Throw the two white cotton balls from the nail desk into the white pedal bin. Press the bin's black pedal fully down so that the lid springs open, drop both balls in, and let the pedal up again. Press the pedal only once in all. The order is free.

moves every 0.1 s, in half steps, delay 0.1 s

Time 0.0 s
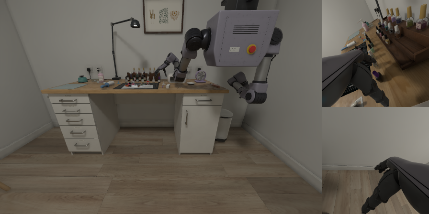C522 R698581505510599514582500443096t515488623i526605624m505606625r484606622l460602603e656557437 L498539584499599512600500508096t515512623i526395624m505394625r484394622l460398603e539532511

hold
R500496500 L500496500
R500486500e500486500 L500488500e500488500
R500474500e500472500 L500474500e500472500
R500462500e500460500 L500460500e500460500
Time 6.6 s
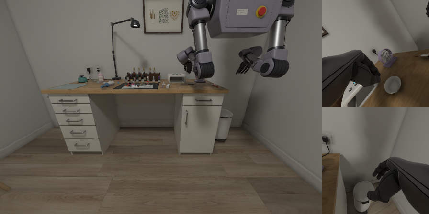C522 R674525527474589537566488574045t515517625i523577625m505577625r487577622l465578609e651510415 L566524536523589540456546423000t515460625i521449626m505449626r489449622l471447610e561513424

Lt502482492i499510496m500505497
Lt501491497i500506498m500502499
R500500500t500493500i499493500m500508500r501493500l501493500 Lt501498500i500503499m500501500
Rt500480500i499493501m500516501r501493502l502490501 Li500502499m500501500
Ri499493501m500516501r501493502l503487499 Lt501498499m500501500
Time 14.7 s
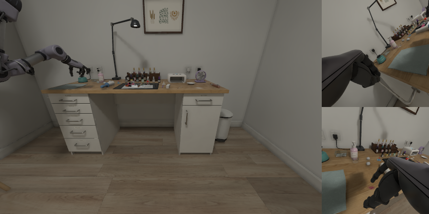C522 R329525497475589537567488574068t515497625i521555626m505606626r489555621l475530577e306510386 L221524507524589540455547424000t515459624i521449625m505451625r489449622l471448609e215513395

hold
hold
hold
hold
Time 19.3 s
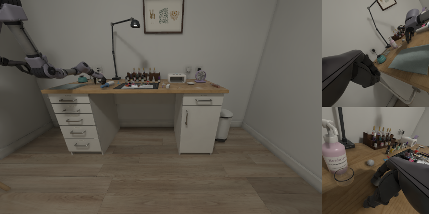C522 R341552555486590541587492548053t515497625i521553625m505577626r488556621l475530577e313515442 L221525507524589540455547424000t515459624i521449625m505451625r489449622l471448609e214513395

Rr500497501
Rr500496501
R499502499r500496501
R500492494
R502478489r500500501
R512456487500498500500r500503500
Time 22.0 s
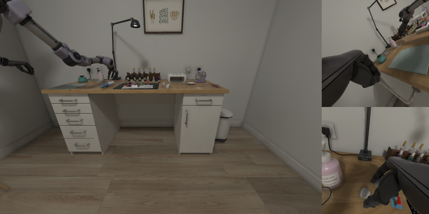C522 R362543579462590522536492593052t515497625i521553625m505576626r489554621l475530577e342495470 L221525507524589540455546424000t515459624i521449625m505450625r489449622l471448609e214513395

R482536511
R486532509
R488528508
R490522505
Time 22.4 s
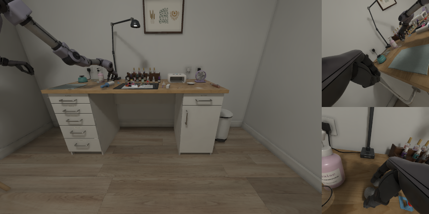C522 R358550581462590522536493593052t515497625i521553625m505576626r489554621l475530577e339494474 L221525507524589540455547424000t515459624i521449625m505451625r489449622l471448609e214513395

R494512503
hold
R500502500
hold
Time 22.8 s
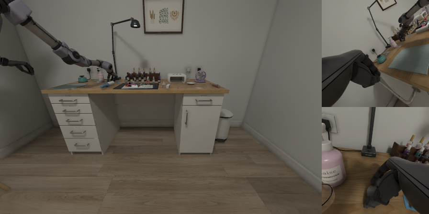C522 R357552582462590522536492593052t515497625i521553625m505576626r489554621l475530577e338493475 L221525507524589540455547424000t515459624i521449625m505450625r489449622l471448609e214513395

Rt500512500
Rt500528500
Rt500530500
hold
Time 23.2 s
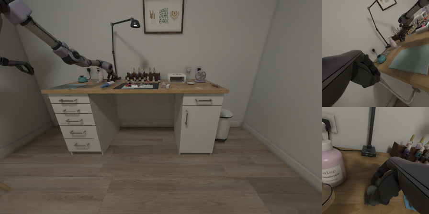C522 R357552582462590522536492593042t515508625i521553625m505576626r489554621l475530577e338493475 L221525507524589540455547424000t515459624i521449625m505450625r489449622l471448609e214513395

hold
Rr500502501
hold
Rr500503502
hold
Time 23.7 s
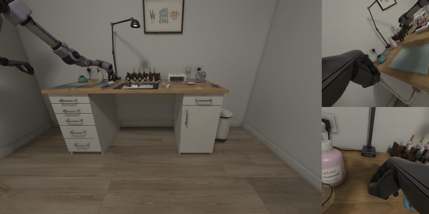C522 R357552582462590522536492593024t515527625i521554625m505576626r489554622l475530577e338493475 L221525507524589540455547424000t515459624i521449625m505451625r489449622l471448609e214513395

Rr500504502
hold
Rr500504501
hold
R500500500r500504500
R504490498500498500500
R511474494501496499500r500502500
R521446486506494497500r500499500
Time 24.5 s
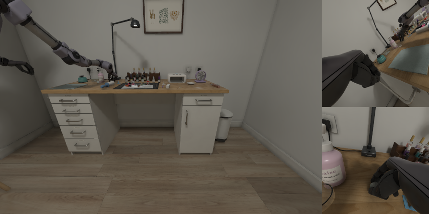C522 R358551582462590522535492593023t515527625i521554625m505577626r488557622l475530577e339494474 L221525507524589540455547424000t515459624i521449625m505451625r489449622l471448609e214513395

R524428473507492495500r500498500
R509426454510486492500r500498500
R484436437512480489500
R458452421514474488500
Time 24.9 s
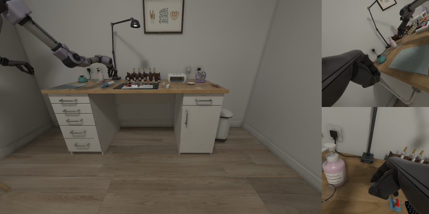C522 R361537575465591524528485595023t515527625i521554625m505577626r489555622l475530577e345498465 L221524507524588540455547424000t515459624i521449625m505450625r489449622l471448609e214513395

R445464415514474488500
R439472415515474487500
R436474415516474488500
R433478416515474489500
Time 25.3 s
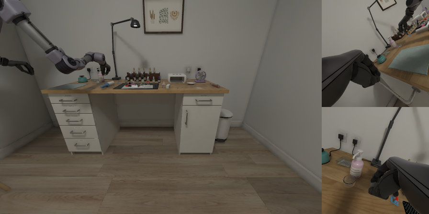C522 R350530558470591528508473596023t515527625i521554625m505577626r489555621l475530577e350506444 L221525507524589540455547424000t515459624i521449625m505451625r489449622l471448609e214513395

R431482419514476488500
R427486420512476489500
R424488420511478491500
R422492422511480491500
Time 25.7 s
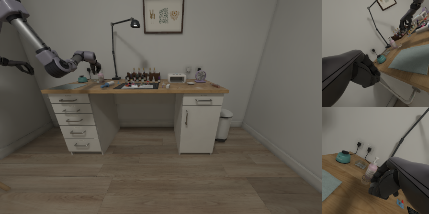C522 R333525539474591532488464592023t515527625i521554625m505577626r489555621l475530577e348511422 L221525507524589540455547424000t515459624i521449625m505450625r489449622l471448609e214513395

R424496426511480491500
R418498426511480491500
R418500426511480491500
R417502428510482492500
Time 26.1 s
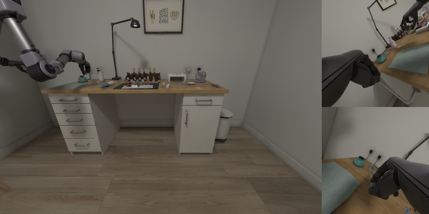C522 R319525526476590536475458587023t515527625i521554625m505577626r489555621l475530577e339514412 L221525507524589540455546424000t515459624i521449625m505450625r489449622l471448609e214513395

R420502430510482492500
R422500432510482492500
R430500437510484492500
R447500452507488495500
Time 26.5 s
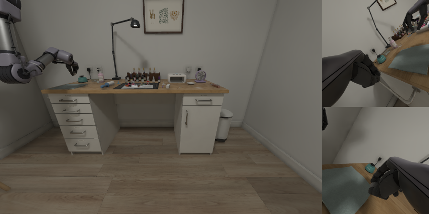C522 R301525510477589540461454579023t515527625i521554625m505577626r489555621l475530577e309514396 L221525507524589540455546424000t515459624i521449625m505450625r489449622l471448609e215513395

R465502471504492496500
R484502488
R496500496500498500500
R500500500
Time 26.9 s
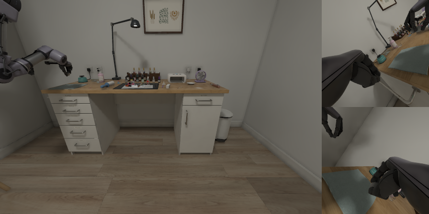C522 R296525506477588541457453577023t515527625i521554625m505577626r489555621l475530577e300513393 L221525507524589540455546424000t515459624i521449625m505451625r489449622l471448609e214513395

hold
hold
hold
B500497500
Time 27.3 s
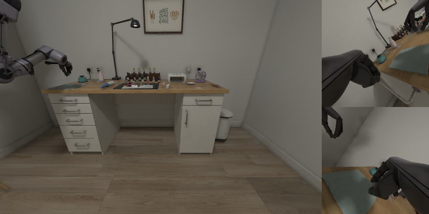C522 R296525506477588541457453577023t515527625i521554625m505577626r489555621l475530577e301513393 L221525507524589540455547424000t515459624i521449625m505451625r489449622l471448609e214513395

B500493500
B500487501
B500482501
B500477501
